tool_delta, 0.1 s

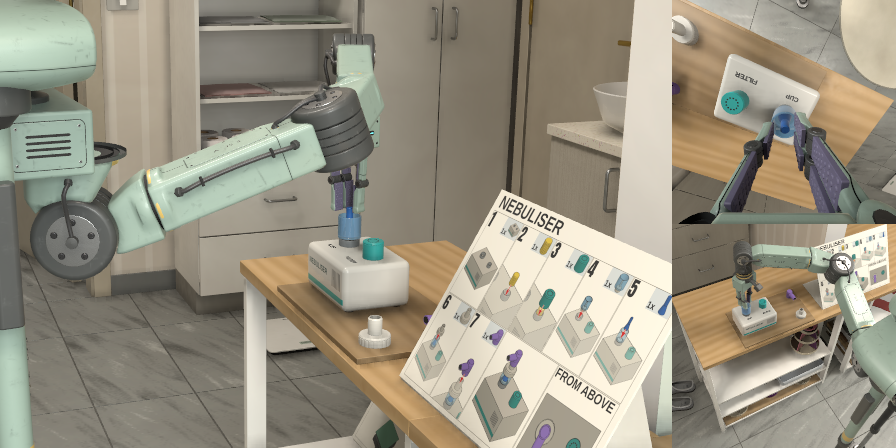R 32 455 1841, 0 100 0, -70 0 71, 26. Camera 624, 0 26 97, 100 -2 0

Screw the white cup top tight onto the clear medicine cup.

R505493483500500500507
